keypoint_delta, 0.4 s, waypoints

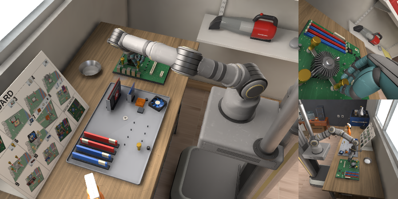R -25 861 968, 0 100 0, 75 0 66, 8, tips 8 28 104, 18 48 105, 4 50 105. Base. Camera 926, 2 76 65, 100 -3 0

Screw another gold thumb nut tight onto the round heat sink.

R502500499506501505493501493t508514496i499491497m500495498 B500500500
